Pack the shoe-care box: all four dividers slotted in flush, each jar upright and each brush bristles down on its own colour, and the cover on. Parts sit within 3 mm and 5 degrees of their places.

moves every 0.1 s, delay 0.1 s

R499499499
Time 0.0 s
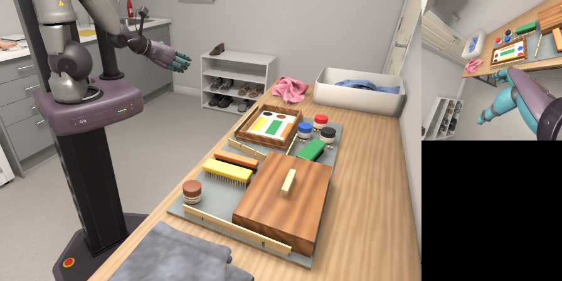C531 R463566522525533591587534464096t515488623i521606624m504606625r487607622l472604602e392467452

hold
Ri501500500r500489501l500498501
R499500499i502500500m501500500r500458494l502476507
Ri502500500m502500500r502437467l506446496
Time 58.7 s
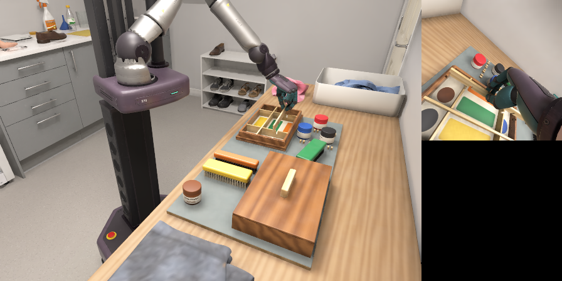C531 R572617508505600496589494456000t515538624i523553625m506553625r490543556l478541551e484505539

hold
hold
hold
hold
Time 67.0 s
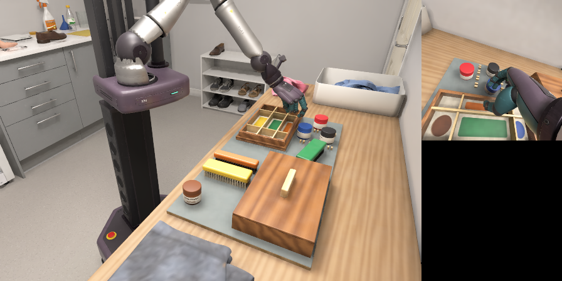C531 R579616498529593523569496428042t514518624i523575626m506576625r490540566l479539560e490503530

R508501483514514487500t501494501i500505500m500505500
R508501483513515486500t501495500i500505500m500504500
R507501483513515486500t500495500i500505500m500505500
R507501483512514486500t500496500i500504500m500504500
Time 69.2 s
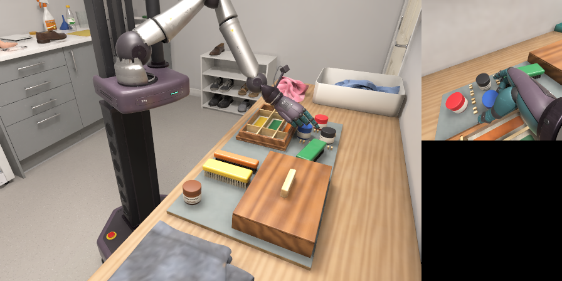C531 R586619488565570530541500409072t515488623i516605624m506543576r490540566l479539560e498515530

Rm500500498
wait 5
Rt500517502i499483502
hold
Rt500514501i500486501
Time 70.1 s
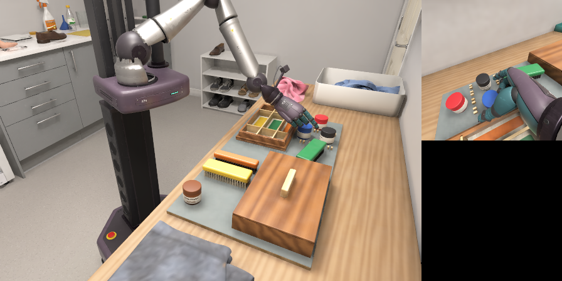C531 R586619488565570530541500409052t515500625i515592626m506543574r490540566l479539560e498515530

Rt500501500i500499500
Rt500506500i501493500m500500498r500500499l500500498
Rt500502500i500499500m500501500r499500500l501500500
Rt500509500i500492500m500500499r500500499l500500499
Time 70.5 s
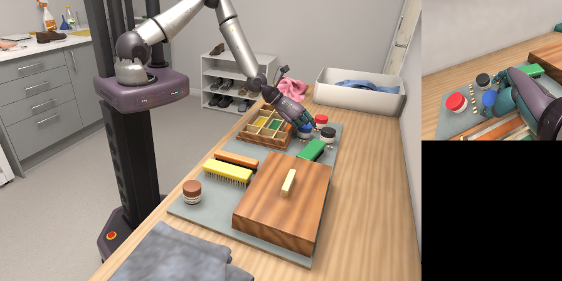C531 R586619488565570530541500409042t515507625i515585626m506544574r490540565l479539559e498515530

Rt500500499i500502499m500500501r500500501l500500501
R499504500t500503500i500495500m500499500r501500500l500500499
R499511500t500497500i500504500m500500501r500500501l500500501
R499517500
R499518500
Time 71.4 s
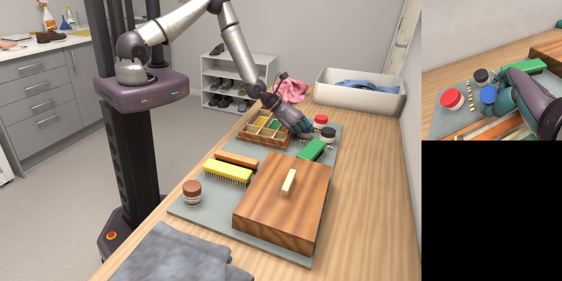C531 R586626488565570530541500409043t515507625i515587626m506544574r490540566l478539560e501520531

Rt500503500i500496500
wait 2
Rt500502500i500496500
Rt500502500i500496500
Ri500496500
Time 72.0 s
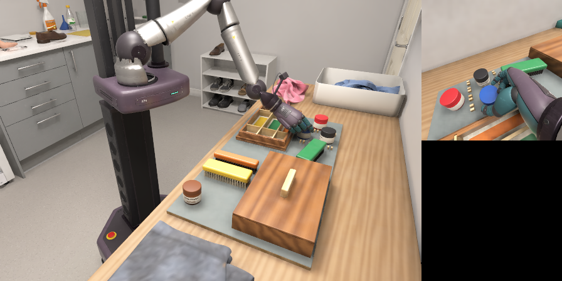C531 R586626488565570530541500409036t515511625i515580626m506544574r490540566l478539560e501520531

Rt500503500i500495500
Ri500495500
Rt500503500i500494500
Rt500504500i500499500
Rt500502499i500496499
Rt501509499i501490498m500500498r500500498l501500498
Rt501515498i502483497m500500497r500500497
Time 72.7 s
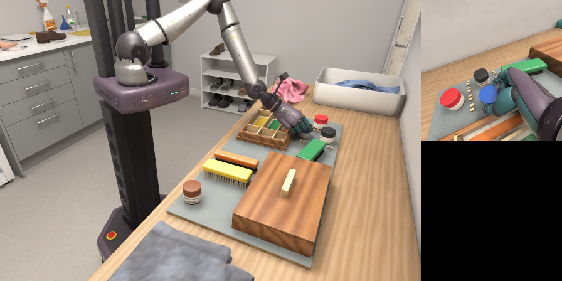C531 R586626488565570530541500409031t515513624i515575625m506544574r490540566l478539560e501520531

Rt501518498i502482497m500500497l501500497
Rt501519497i502482496m500500497r500500497l501500497
Rm500500497r500500497
Rm500500497r500500497l500500498
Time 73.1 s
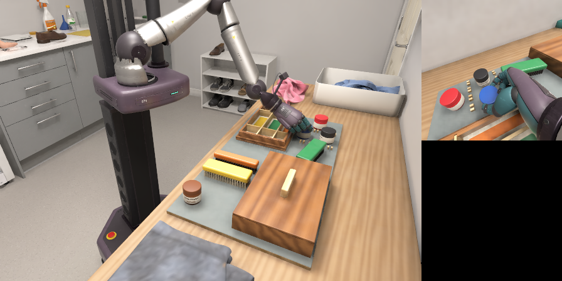C531 R586626488565570530541500409030t515514624i515574625m506544570r490540562l479539556e501520531

R499496500m500500497r500500497l500500498e498500503
R499490500e496495502
R499483500m500500497r500501497l500501498e494489501
R499478500e492484499
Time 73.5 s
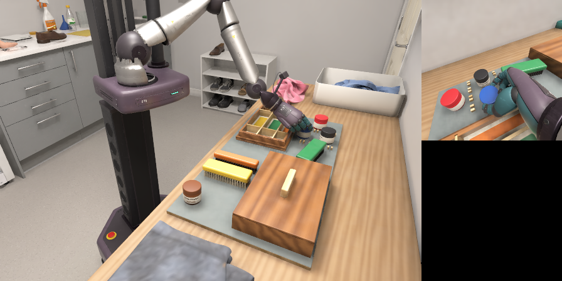C531 R586624488565570530541500409030t514514624i515574625m506544567r490540559l479540554e500519531

R498480500t502518497m500500497r500501498l500501498e493486499
Re495491499
R498493499m500501498r500501499l500501498
hold
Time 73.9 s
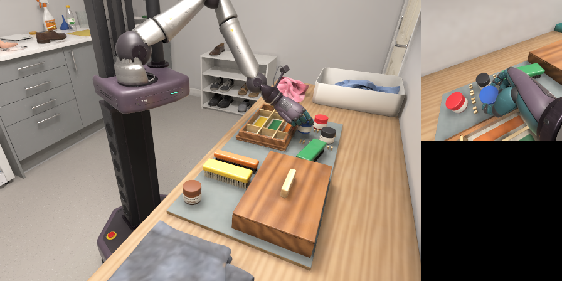C531 R586619488565570530541500409030t514514624i515574625m506544564r490541557l478541552e498515531

hold
R499498500r499501499
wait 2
Re501497496
Re504493486
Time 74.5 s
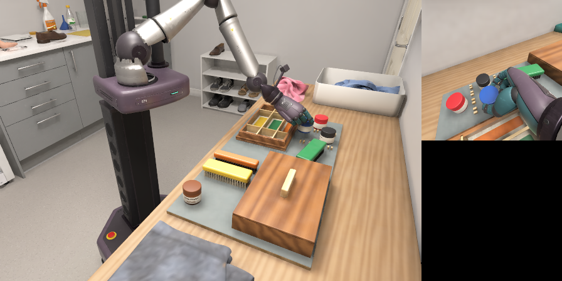C531 R586619488565570530541500409030t514514624i515574625m506545563r490542556l478542551e498514530

Re506489477
Re507486470
Re507486465
R498493500e503483468
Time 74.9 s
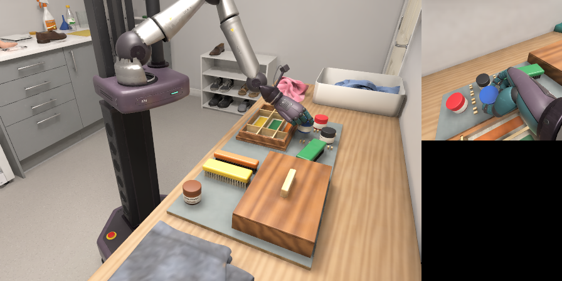C531 R586619488565570529541500409030t514514624i515574625m506545563r490542556l478542551e500510522

R497481499
R490471498500502500500
R479466497501505500500
R465470495501509500500
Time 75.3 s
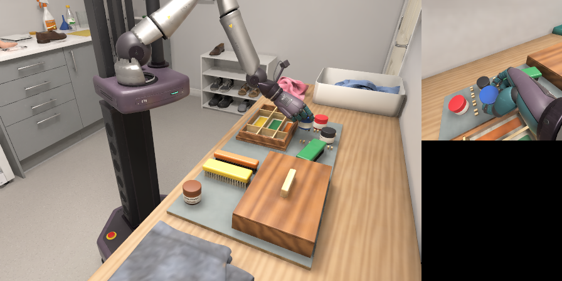C531 R584612487566570528539500408030t514514624i515574625m506545563r490542556l478542551e497503517

R452479492500513500500
R442489489500516500500
R436495488500518500500e472491531
R434498487500518500500
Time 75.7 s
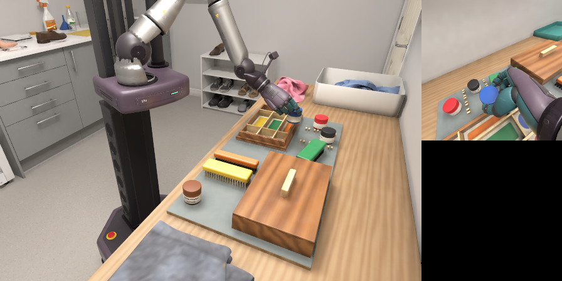C531 R568607484569570518525501403030t514514624i515574625m506545563r490542556l478542551e487496524

R437499488500518499500t503519497r500501500
R446502489500515499500
R461508492500511500500
R476510494500507500500
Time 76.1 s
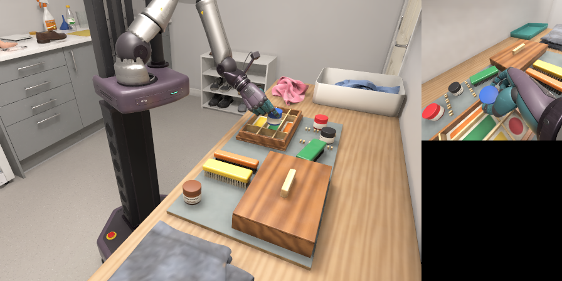C531 R551608481572569507508501400030t515514624i515574625m506545563r490543556l478542551e482495530

R487509497
hold
hold
hold
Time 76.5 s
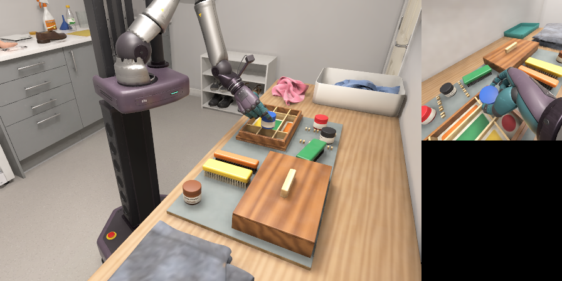C531 R548610480572569504505501400030t515514624i515574625m506545563r490543556l478542551e482496531

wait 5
R500499499
hold
hold
hold
hold
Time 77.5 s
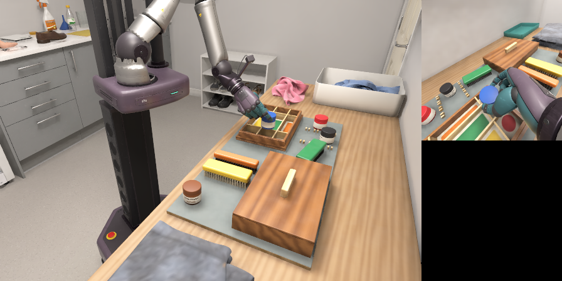C531 R548610480572569504505501400030t515514624i515574625m506545563r490543556l478542551e482496531

R499508499498501501500
R499516499497501501500
R499521499
R499521500
R498522499e514522508
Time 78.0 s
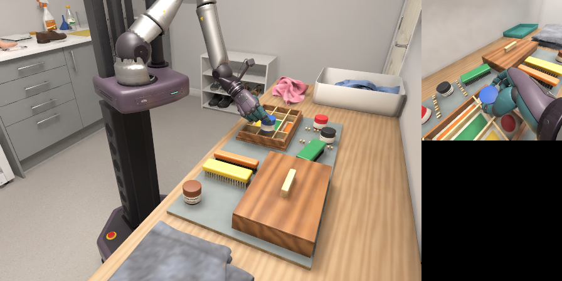C531 R548615480571570502504498400030t516514624i515574625m506545563r490543556l478542551e486502534

R498523500
R499521500
R499516499
R499510499t501518497
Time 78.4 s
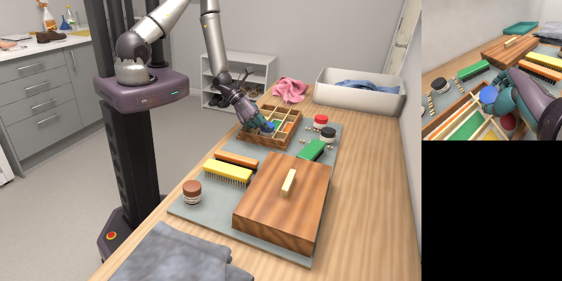C531 R548622480571570502504498400030t516514624i515574625m506545563r490543556l478542551e490509536

hold
hold
hold
hold
hold
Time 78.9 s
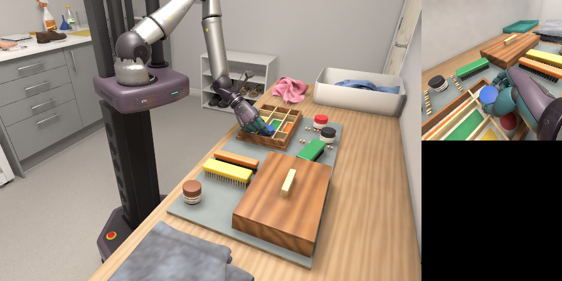C531 R548624480571570502504498400031t515514624i515575625m506545563r490543556l478542551e491510536

Rt500509499i501491498
Rt500499500i500499500
Rt500498500i500502500
Rt500496500i500504500
Rt500493500i500509500m500499503r500499502l500499501
Rt500495500i500508500m500500506r500500504l501498505
Rt500499500i500505500m500500506r500499504l500499504
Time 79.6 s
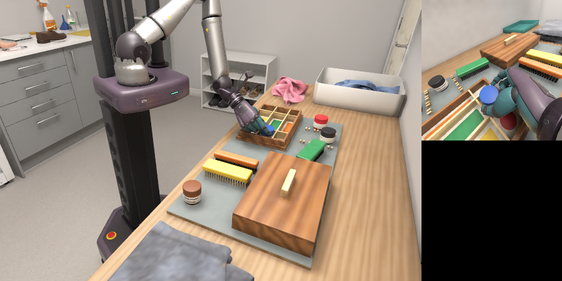C531 R548624480571570502504498400041t515507624i515583625m506544566r490542558l478540552e491510536

Ri500501500m500500506l501498504
Rm500499505r500497504l500499504
Rm500499504r500498505l501499504
Rl500501503
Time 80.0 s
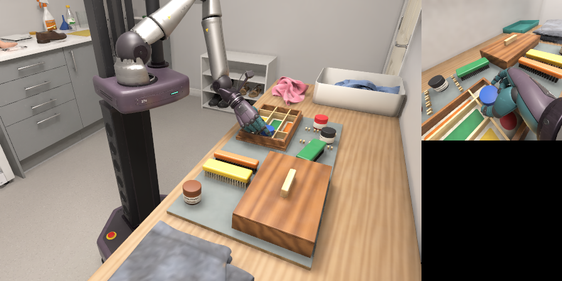C531 R548624480571570502504498400040t515509624i515585625m506543573r490540563l478539558e491510536

Rl501500501
Rm500500501r500500501l500500501
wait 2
Rt499505500i500495500
hold
Rt500505500i500495500
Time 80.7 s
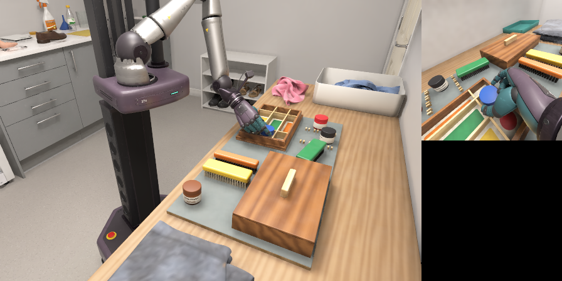C531 R548624480571570502504498400035t515512624i515581625m506543574r490540566l478539560e491510536

Rt500504500i500495500
Rt500499500i500495500
Rt500498500i500495500
Rt500503500
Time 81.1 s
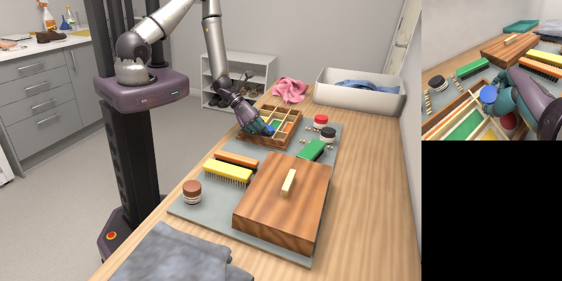C531 R548624480571570502504498400033t515512624i515576626m506543574r490540566l478539560e491510536

Rt501511499i501491499m500500498r500501498l501501498
Rt501518498i502485497m500500497r500500497
Rt501518498i502484497m500500497r500500497l501501497
R499499500t501519497i502482496m500500497r500500497
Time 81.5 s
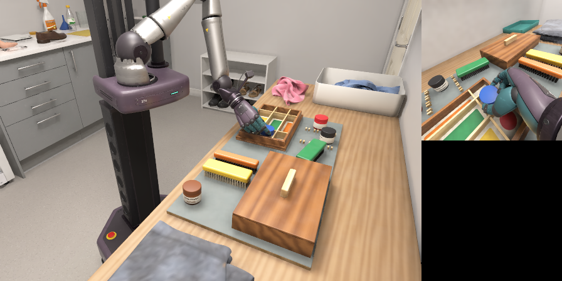C531 R548624480571570502504498400029t515515624i515575625m506543571r490540563l479540557e491510536

R499498501i502482496m500500497r500500497l501500498
Rm500500497r500500497l500500498
R498498502m500500497r500500497l500500498
R498499501
R498500501t502518497m500500497r500501497l500501498
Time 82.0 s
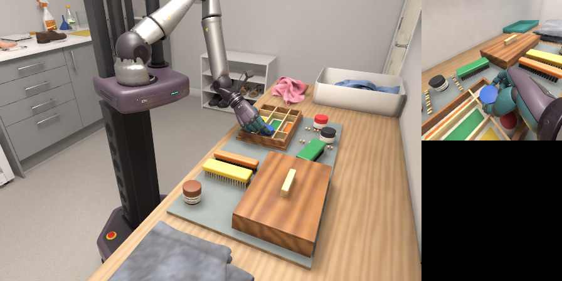C531 R548624480571570502504498400029t514515624i515575625m506543567r490540559l479540554e491509536

hold
R499500500m500500497l500501498
hold
Rm500501498r500501499l500501498
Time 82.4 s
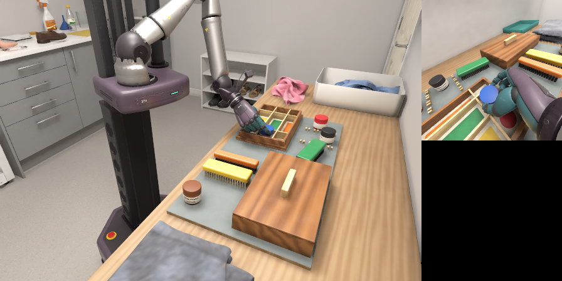C531 R548624480571570502504498400029t515515624i515575625m506544563r490542557l478542551e491510536

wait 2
Rt501509499i501491499
Rt499500500i500499500m500499501r500499500l500500501
Rt500498500i500502500
Rt500496500i500504500
Rt500493500i500508500m500500503r500499502l501499502
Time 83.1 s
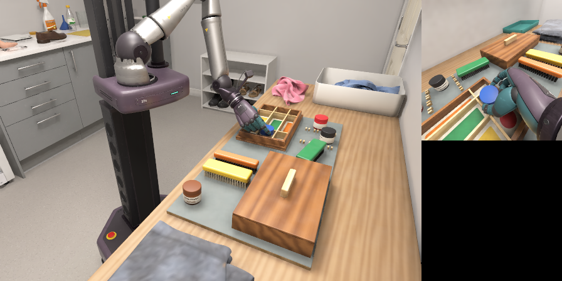C531 R548624480571570502504498400033t514513624i515578626m506543564r490541556l478542552e491510536

Rt501495500m500500506r500499504l500499502
Rt501498500m500500506l501498505
Ri500501500m500500506r500500506
Rt500501500m500500505l500500503
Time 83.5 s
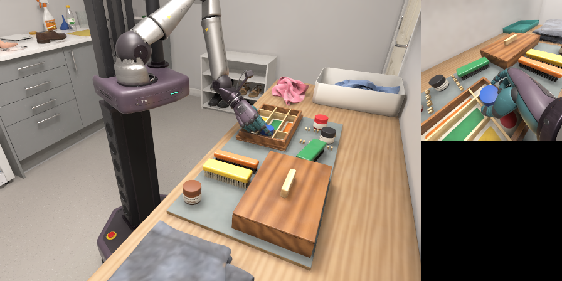C531 R548624480571570502504498400040t515508624i515585626m506543571r491540562l479540556e491510536

Rl500500502
Rr500500502l500500502
Rr500500502
hold
Rl500499501
hold
R501494500
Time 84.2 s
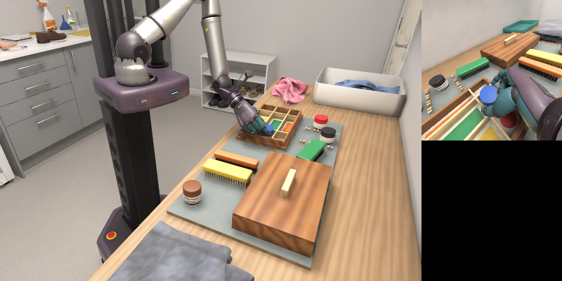C531 R548624480571570502504498400040t515509624i515584626m506543574r490540566l478539559e491510536

R503483501l501500500
R512477506500501500500
R524478511500502499500
R538485518501503498500e491499510
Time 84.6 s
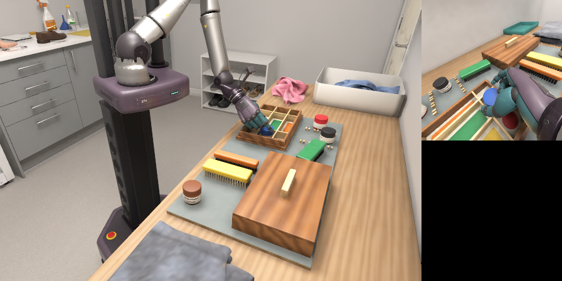C531 R551618482571570501503498400040t515509624i515584626m506543574r491540566l479539559e488505536

R550491523501503497500
R557496527501504497500
R561498528501504497500
R562500529501504497500
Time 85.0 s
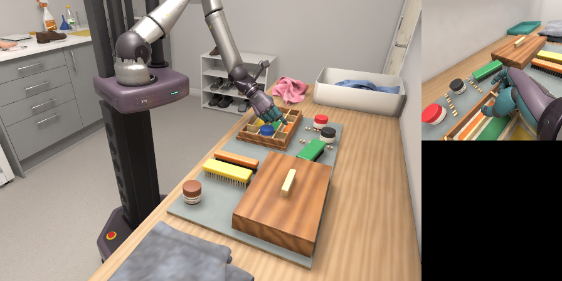C531 R568616489574568499499499400040t515509624i515584626m506543574r491540566l479539559e489508538

R562500529501504497500
R562500529500504497500t500497500i500503500e526524487
R562499529500504497500e527528487
R560499528501504497500e526531488
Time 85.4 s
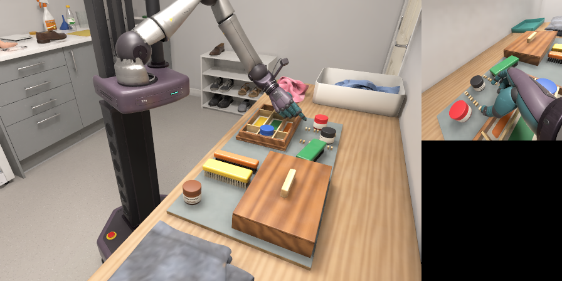C531 R589616498576565495495499400043t515507624i515587626m506543574r491540566l479539559e496515534

R557500526501504497500t500499500e526534487
R547503522501503498500e522534490
R534508516
R520510510500501499500
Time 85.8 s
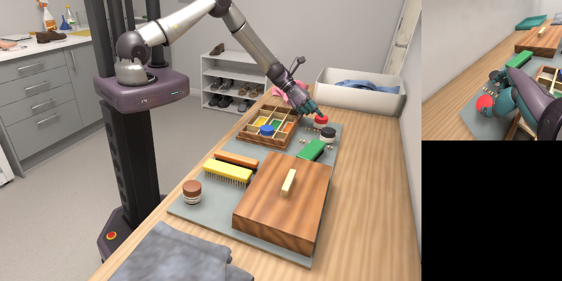C531 R605617506577564493491500400044t515506624i515587626m506543574r491540566l479539559e504525530

hold
hold
hold
hold
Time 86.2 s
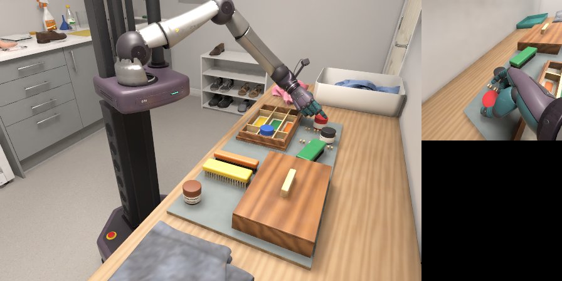C531 R608619507577563492490500400044t515506624i515587626m506543574r491540566l479539559e505529530

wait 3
R499507500
R500515501
R500519501
R499517500
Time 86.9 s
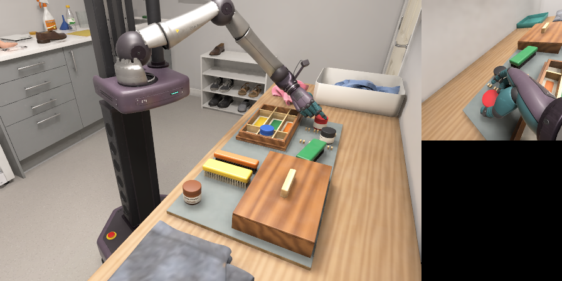C531 R608622507577563492490500400044t515506624i515587626m506543574r491540566l479539559e506532530

R499510500
hold
R499501500
Rt500505500i500496500
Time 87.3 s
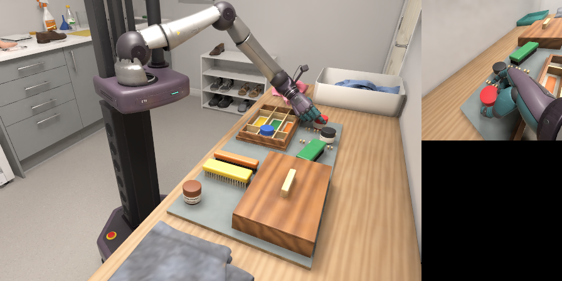C531 R608626507577563492490500400044t515506624i515587626m506543574r491540566l479539559e507534530

hold
hold
Rt500504500i500496500
Rt500504500i500496500
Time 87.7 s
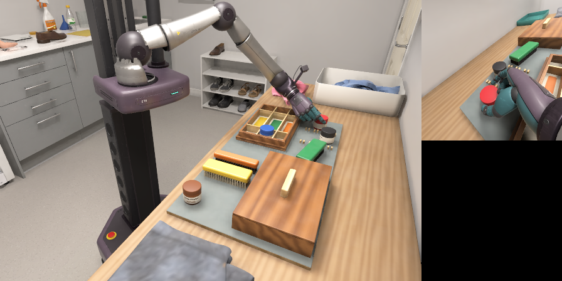C531 R608626507577563492490500400037t515511624i515583626m506543574r491540566l479539559e507534530

Ri500496500
Rt500503500i500495500
Rt500504500i500495500
Rt500499500i500495500
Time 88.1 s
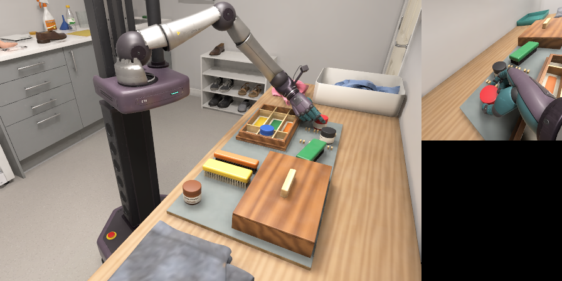C531 R608626507577563492490500400032t515513624i515577626m506543574r491540566l479539559e507534530

Rt500502500
Rt501509499i501491498m500500499r500500498l500500499
Rt501517498i501486497m500500497r500500497l500500497
Rt501519497i501484496
Rt501519497i502483497m500500497r500500497l501500497
Rm500500497r500500497l501501498
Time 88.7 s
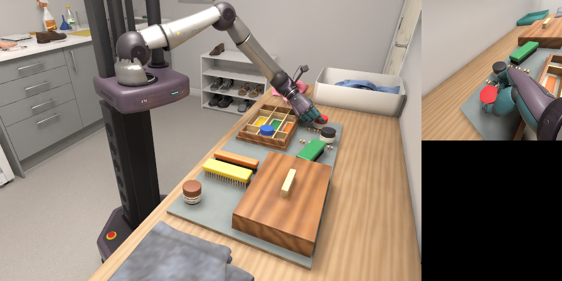C531 R608626507577563493490500400029t515515624i515575625m506543571r491540563l479539556e507534530

Rm500500497l501501498
Rm500500497r499500497l500500498
hold
Ri501482496m500500497r500500497l500500498
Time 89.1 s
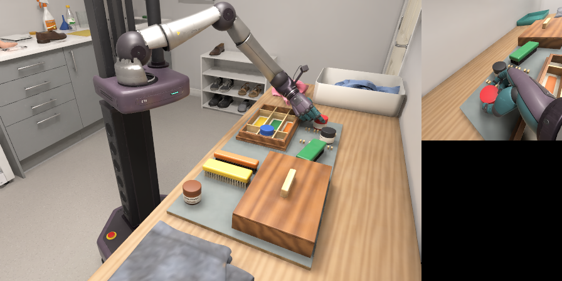C531 R608626507577563493490500400029t515515624i516575625m506543567r490540559l479540554e507534530

R499498500
R499492500m500500497r500501498l500501498
R499486500
R498480500
R498478500m500501499r500501499l500501499
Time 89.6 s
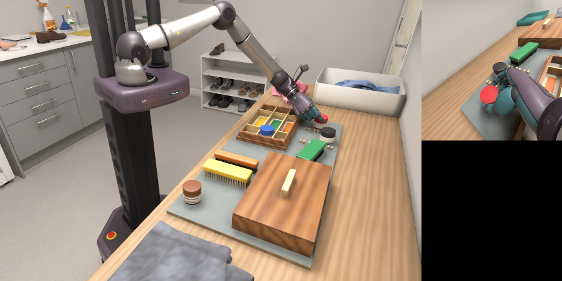C531 R608623507577563493491500400029t515515624i514575625m506543564r490541557l479541551e506532530

R498483500
R499489500
Rm500501500r499502499
hold
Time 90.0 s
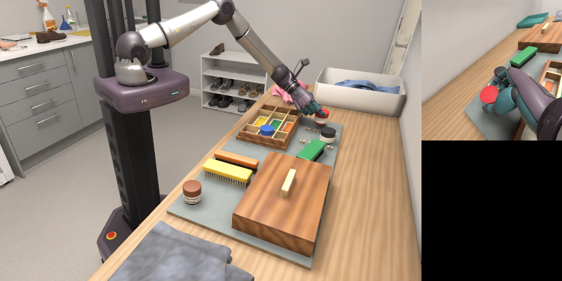C531 R608619507577563493491500400029t515515624i514575625m506544563r490541556l478541551e505529529

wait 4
R498498500
hold
hold
hold
R497485499
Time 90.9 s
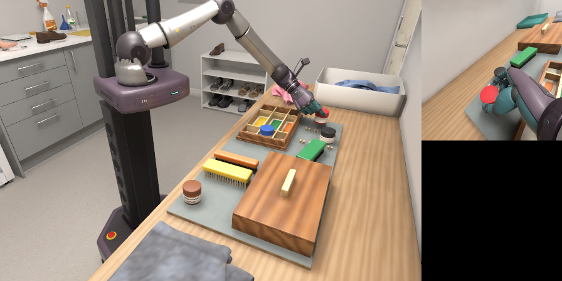C531 R608619507577563492490500400030t515515624i514575625m506545563r490543556l478542551e505528529

R493473498e491479501
R482465495500501499500
R469468492500502500500
R454477489
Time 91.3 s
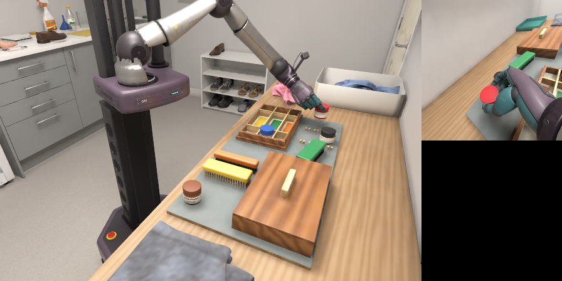C531 R604610506577563492490500401030t515515624i514575625m506545563r490543556l478542551e501520530

R442486485500503500500e472465511
R434494483500503500500t500518497e470469514
R431497481500504500500e470473514
R430499481
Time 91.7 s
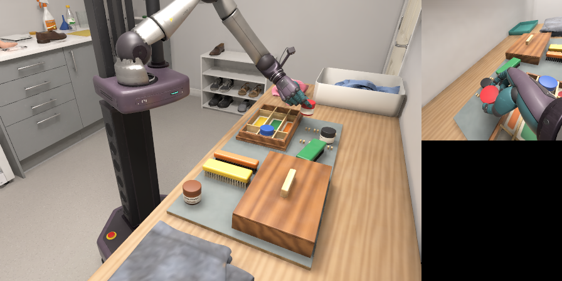C531 R585607501577563490487500401030t514515624i514575625m506545563r490543556l478542551e492509534

R430499480499504500500
R430499481
R430499480499504500500e473482510
R430499481500504500500e475483508
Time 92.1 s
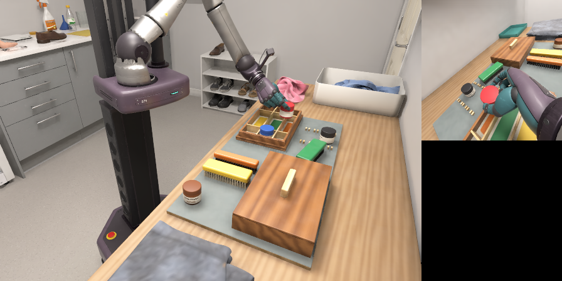C531 R561607495577563487483499401030t513515624i514575625m506545563r490543556l478542551e483501537

R431499481500504500500e481482499
R434499482e485483495
R440501483500503501500e490485491
R453506487e499493491
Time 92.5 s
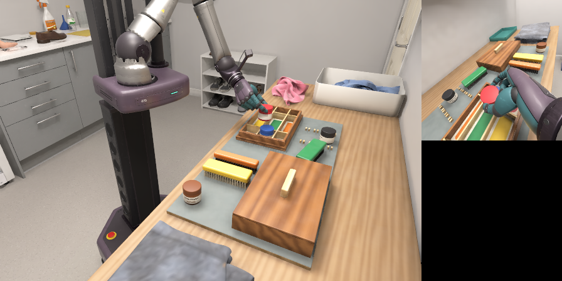C531 R542607490576563485481500402030t513515624i514575625m506545563r490543556l478542551e477496536

R468510491e505501495
R483509495500501500500e507505499
R492506497e505505501
hold
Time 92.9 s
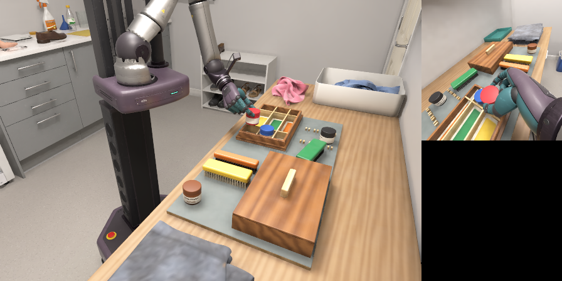C531 R535610488576563483479499402030t513515624i514575625m506545563r490543556l478542551e478496535

hold
hold
Rt503518497
hold
hold
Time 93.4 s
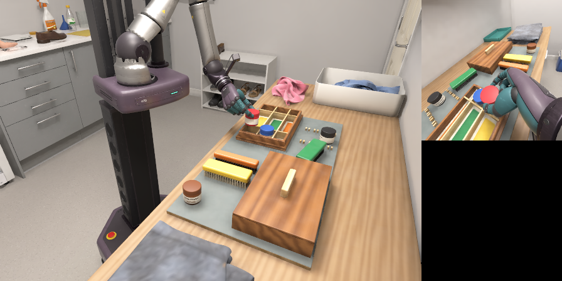C531 R534610487576563483479499402030t514515624i514575625m506545563r490543556l478542551e479496536

hold
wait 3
R500508499
R500516499
R500521499
